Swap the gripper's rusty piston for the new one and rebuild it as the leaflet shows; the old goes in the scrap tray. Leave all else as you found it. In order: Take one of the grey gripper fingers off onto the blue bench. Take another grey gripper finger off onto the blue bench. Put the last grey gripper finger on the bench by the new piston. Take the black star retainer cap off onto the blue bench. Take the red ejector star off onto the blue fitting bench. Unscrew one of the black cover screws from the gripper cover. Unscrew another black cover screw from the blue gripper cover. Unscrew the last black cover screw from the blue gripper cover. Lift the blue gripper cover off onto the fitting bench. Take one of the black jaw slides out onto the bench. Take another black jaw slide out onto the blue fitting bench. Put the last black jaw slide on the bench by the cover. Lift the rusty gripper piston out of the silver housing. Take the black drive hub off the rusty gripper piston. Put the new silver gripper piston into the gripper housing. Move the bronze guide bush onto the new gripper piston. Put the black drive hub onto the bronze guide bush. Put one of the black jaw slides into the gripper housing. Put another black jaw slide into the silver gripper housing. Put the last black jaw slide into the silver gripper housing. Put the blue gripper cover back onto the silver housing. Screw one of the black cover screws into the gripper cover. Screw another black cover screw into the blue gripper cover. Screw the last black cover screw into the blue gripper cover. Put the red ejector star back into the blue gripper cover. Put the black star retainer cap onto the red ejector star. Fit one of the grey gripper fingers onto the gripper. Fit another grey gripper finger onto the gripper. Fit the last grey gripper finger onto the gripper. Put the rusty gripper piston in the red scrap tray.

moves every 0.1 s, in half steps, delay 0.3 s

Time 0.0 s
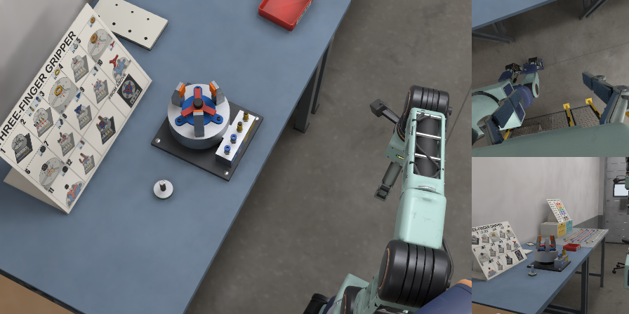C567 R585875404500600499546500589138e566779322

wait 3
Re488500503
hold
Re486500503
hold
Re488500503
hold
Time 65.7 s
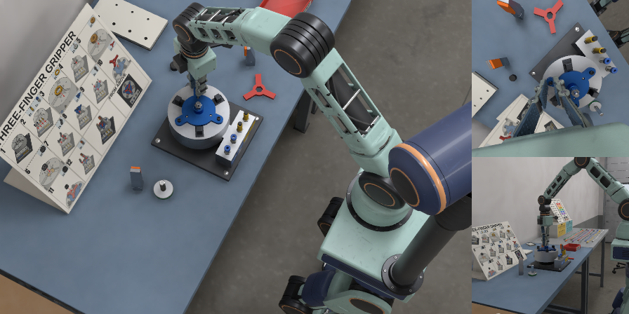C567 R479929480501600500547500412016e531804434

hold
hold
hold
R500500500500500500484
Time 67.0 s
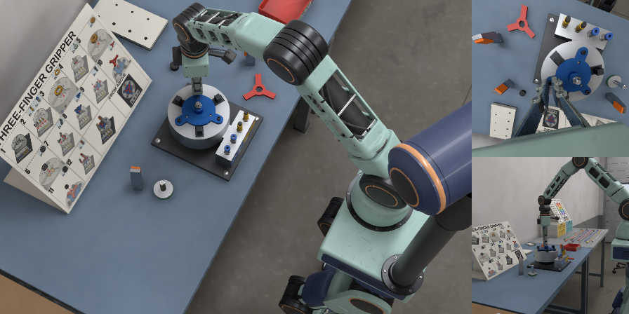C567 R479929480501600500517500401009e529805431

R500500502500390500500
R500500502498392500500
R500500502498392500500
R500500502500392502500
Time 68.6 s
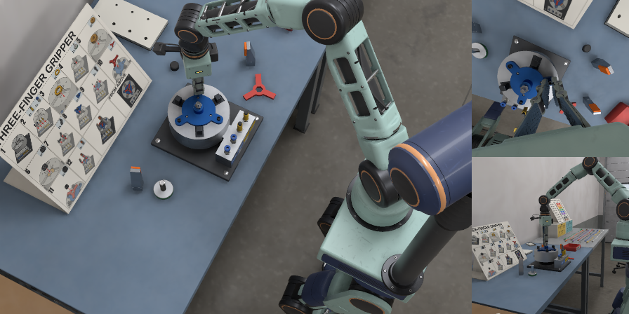C567 R479929480501600500469500595009e547809454

R498500500500392502500
R498500498500390500500
R498500498500388500500
R500500500498390500500e522528531
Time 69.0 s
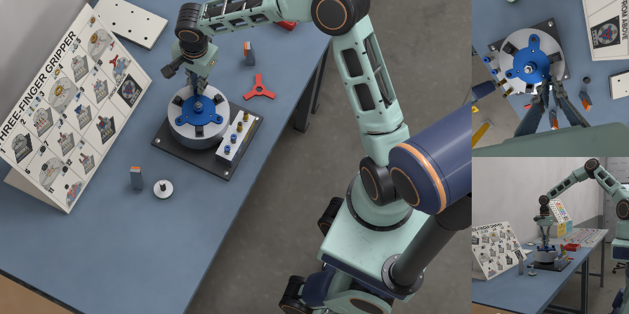C567 R479929480501600500410501543009e551813461

R500500500498392500500
R500502500498390500500
R502500500500406500500
R502498500500448500500
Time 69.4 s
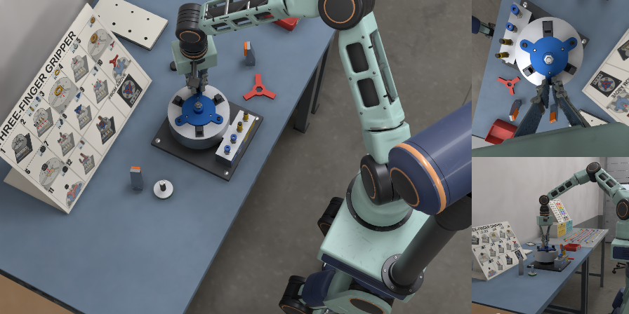C567 R479929480501600500407501462009e555818467

R502496500
hold
R500498500
hold
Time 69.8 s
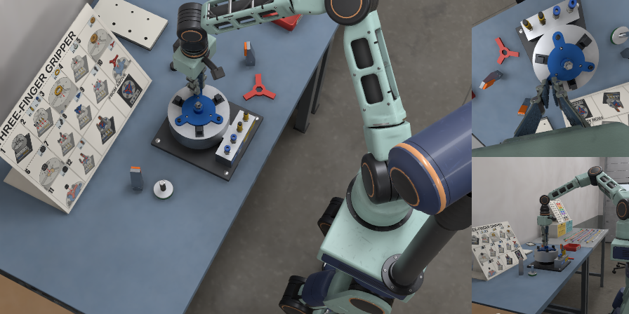C567 R479928480500600500448500415009e558822471

hold
R500500500500500500514
R500500500500500500507
hold
hold
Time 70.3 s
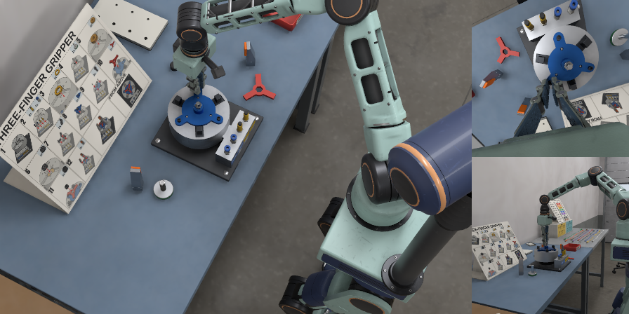C567 R479928480500600500448500415009e558822471

R500494500
R500478500500502500500
R504462494500506500500e514484493
R511452481500514500500
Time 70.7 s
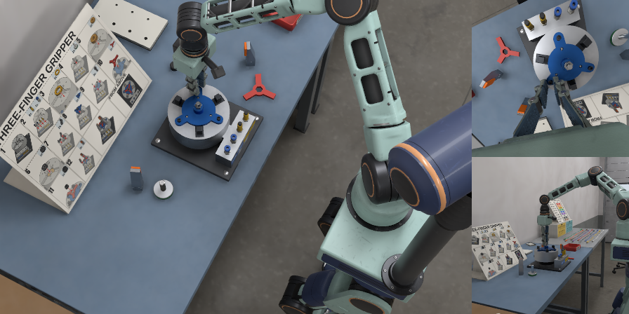C567 R479928480500600500448500415016e558822471

R522454466500522500504
R534466446500528500500
R543488431500532500500
R545514431500532500497
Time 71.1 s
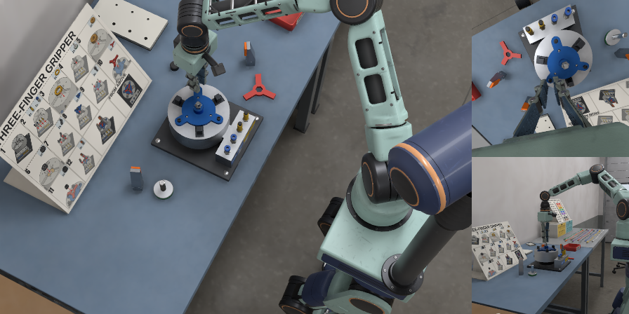C567 R480921479500600500443500418016e561818469

R538536441498530498500
R525552460498526498500
R513554479498518500500
R505542492498510500500
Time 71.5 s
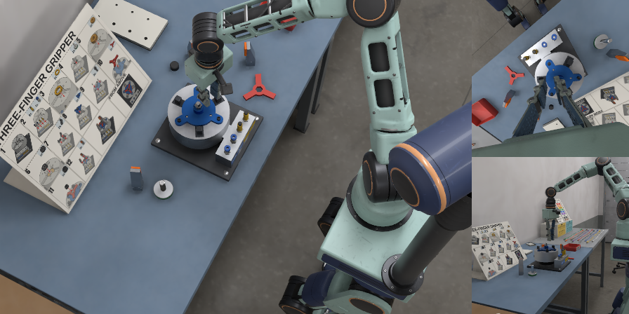C567 R488918465499600501426500432019e566807461

R502526498500520500500
R498510500500558500500
R498502500500592500500e482482475
R500502502500606500500
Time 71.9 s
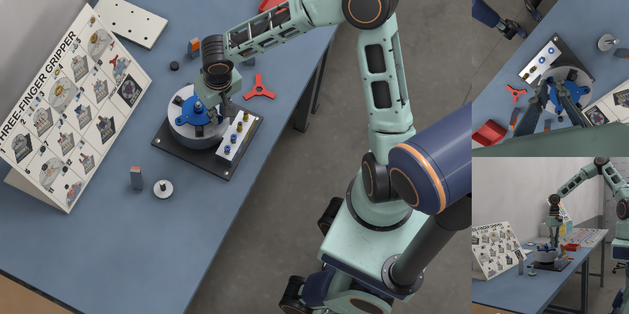C567 R492928460500600500417500444017e564807460

R500502504500608500500
R500502502500608500500
R500502502500608500500
R502502500500608498500
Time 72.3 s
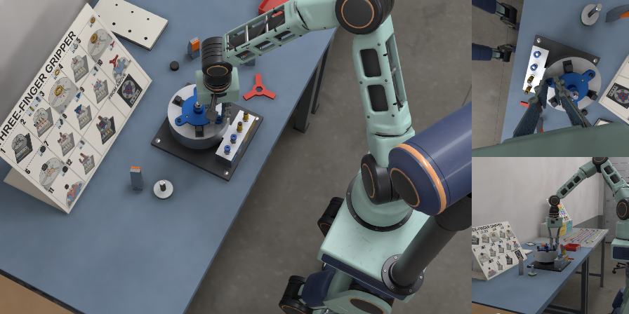C567 R492929459500600500400500499017e560804455

R502502500500608498500e478488473
R502502500500608500500
R502502502500608500500
R500502500500608500500
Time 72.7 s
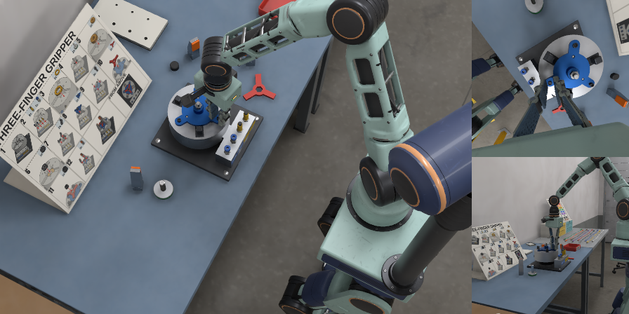C567 R492929460500600500430500572017e555799448

R500502500500608498500
R500502498500608498500
R500502500500608500500
R500502500500608500500
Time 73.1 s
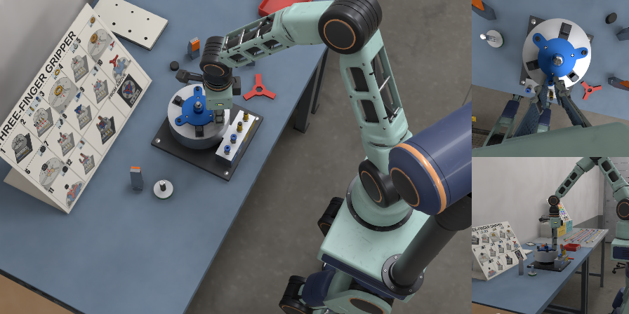C567 R492929460500600500503500600017e551796441

R500502502500608500500
R498502502502608500500e485498479
R498502502502606500500
R500502502500608500500
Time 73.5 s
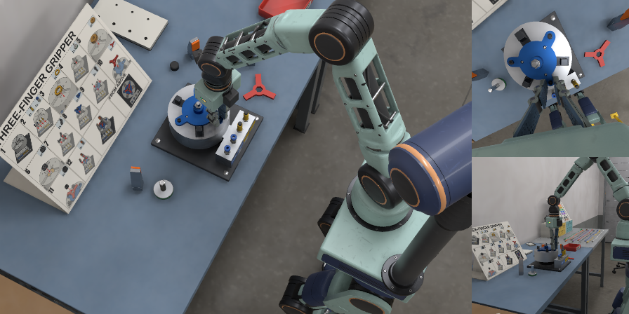C567 R493929460501600499574500567017e547795435

R500502500500610500500
R500502500500608498500
R502502500500606498500
R502502500500608500500
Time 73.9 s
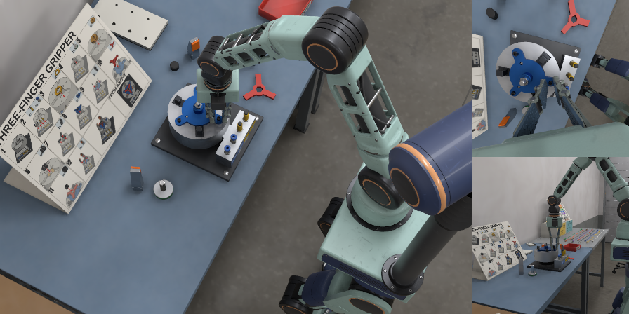C567 R492929460500600500600500492017e544794430

R502504500500608500500
R500504500500608500500
R500502500500592500500
R502502500500548500500
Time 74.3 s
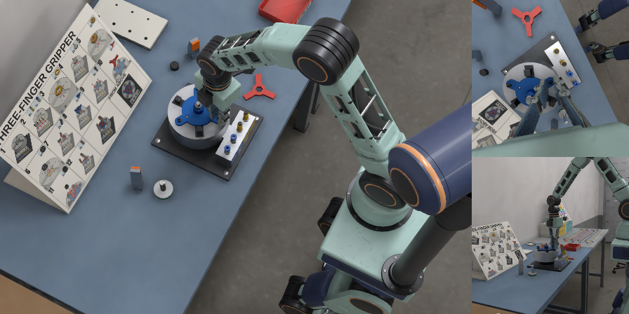C567 R493929460501600500563499423017e540794424

hold
hold
hold
R500502498500500498484
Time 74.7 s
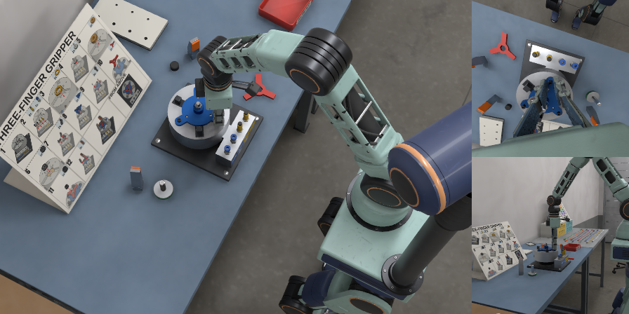C567 R493929460500600500507500400017e537794420

hold
hold
R500502500
R500502500500498500500
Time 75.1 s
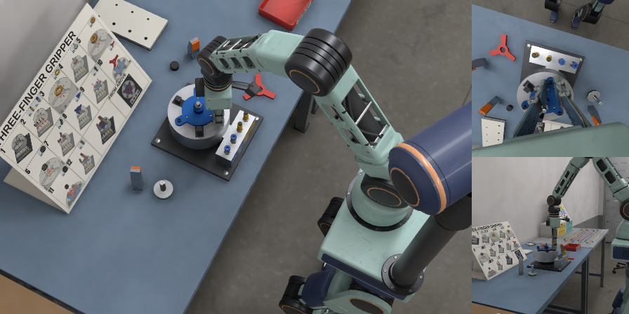C567 R493929460501600500505500400015e537794420

hold
R500502500500482500500
R500502500500440500500
R500502500500406500500e520498529
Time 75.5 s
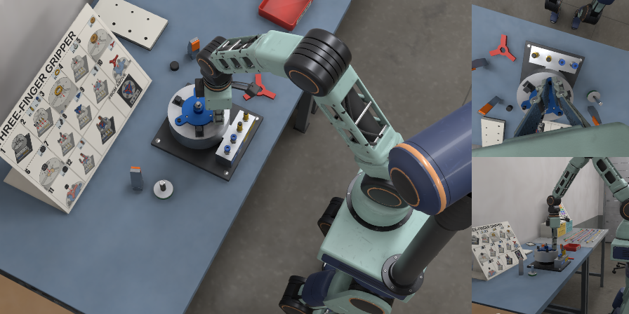C567 R493929460501600500506500400009e537794420

R500502500500392500500
R500502500498390500500
R500502500498392500500
R500502500498390500500
